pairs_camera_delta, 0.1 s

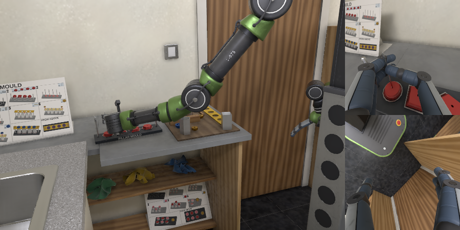R 628 110 1266, -20 86 48, -89 -37 28, 126, tips 0 -75 146, 12 74 147, -12 74 147. L -294 12 1310, -57 -5 82, 82 -11 56, 0, tips 0 -22 123, 12 -23 148, -12 -21 148. Base. Camera 1384, -6 -94 -33

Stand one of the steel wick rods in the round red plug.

R: thumb thumb_x=+0 thumb_y=+0 thumb_z=+0 index index_x=+0 index_y=+0 index_z=+0 middle middle_x=+0 middle_y=+0 middle_z=+0 | L: position x=+0 y=+0 z=+0 grip=+1 thumb thumb_x=+0 thumb_y=-2 thumb_z=-2 index index_x=+0 index_y=+3 index_z=-1 middle middle_x=+0 middle_y=+4 middle_z=-1 | base forward=+0 left=+0 turn_left=+0.0
